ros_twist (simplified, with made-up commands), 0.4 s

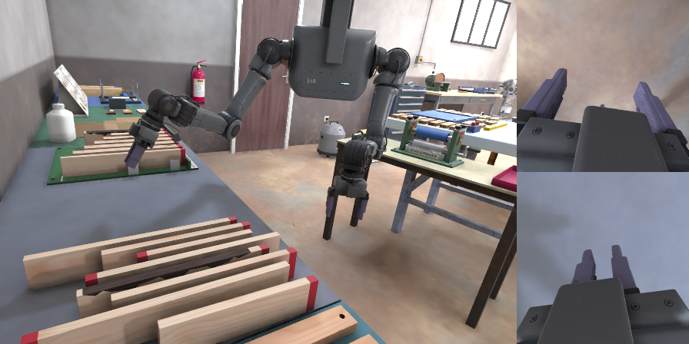R 504 -634 155, 25 -42 -87, -85 -53 1, 25. L 460 53 26, 0 0 -100, 0 -100 0, 94. Base. Camera 1372 -202 489, -93 -4 -35, -7 99 7

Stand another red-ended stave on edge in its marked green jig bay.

right_twist: {linear: {x: 0.213, y: 0.109, z: -0.028}, angular: {x: 0.03, y: 0.02, z: -0.01}}
right_gripper: {position: 0.025}
left_twist: {linear: {x: 0.000, y: 0.000, z: 0.000}, angular: {x: 0.00, y: 0.00, z: 0.00}}
left_gripper: {position: 0.094}
cmd_vel: {linear: {x: 0.000, y: 0.000}, angular: {z: 0.000}}
